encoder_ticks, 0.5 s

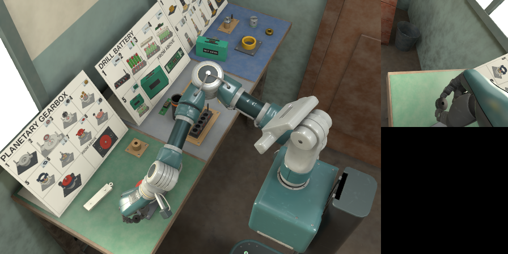R joints 102 8 -106 108 -119 53 -112, 445 198 86, 1 0 -100, 70 71 1, 10, tips 14 28 124, 17 63 125, 6 44 67, -10 40 58, -21 40 53. Torso joints 668. Base. Camera 39 548 1265, 29 -51 -81, -88 -47 -2
3212,2141,839,3271,696,2654,773,10,14,28,124,17,63,125,6,44,67,-10,40,58,-21,40,53,668,0,0,2048

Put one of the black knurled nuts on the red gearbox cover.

3276,2361,846,3346,893,2571,440,0,17,45,119,19,47,120,6,45,63,-10,42,56,-21,41,52,668,0,0,2048
